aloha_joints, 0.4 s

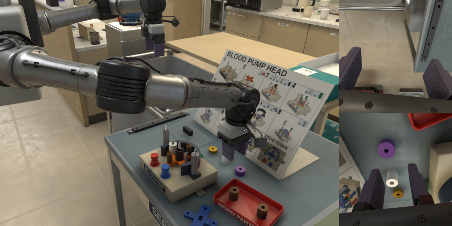R joints 96 57 -116 70 100 -72 -89, 578 -506 73, 0 0 -100, -99 -17 0, 38. L joints 97 14 -84 89 96 -98 75, 519 -8 250, 0 0 -100, 0 -100 0, 94. Torso joints 323. Base. Camera 156 -1045 563, 33 81 -48, 92 -38 -1
[1.685, 0.247, -1.467, 1.548, 1.682, -1.706, 1.314, 1.00, 1.683, 0.998, -2.025, 1.230, 1.751, -1.255, -1.550, 0.40, 0.323, 0.000, 0.000, 0.000]

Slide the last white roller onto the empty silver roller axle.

[1.683, 0.247, -1.468, 1.548, 1.679, -1.703, 1.315, 1.00, 1.677, 0.944, -2.023, 1.287, 1.739, -1.239, -1.441, 0.40, 0.324, 0.000, 0.000, 0.000]
